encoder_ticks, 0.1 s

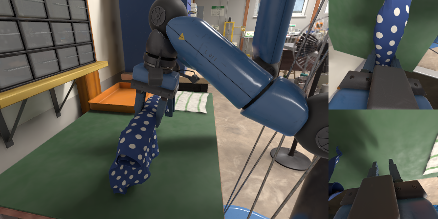R joints -3 -7 117 0 -110 12, 384 -201 840, 0 0 -100, -16 -99 0, 32. L joints -30 5 120 -5 -112 -71, 431 31 927, 22 -3 -97, -96 16 -22, 41. Torso joints 691. Base. Camera 367 434 1129, 6 -91 -41, -100 -6 -1
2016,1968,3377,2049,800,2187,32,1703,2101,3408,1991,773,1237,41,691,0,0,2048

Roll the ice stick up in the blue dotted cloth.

2016,1968,3377,2049,801,2187,32,1674,2030,3481,1982,783,1261,29,691,0,0,2048
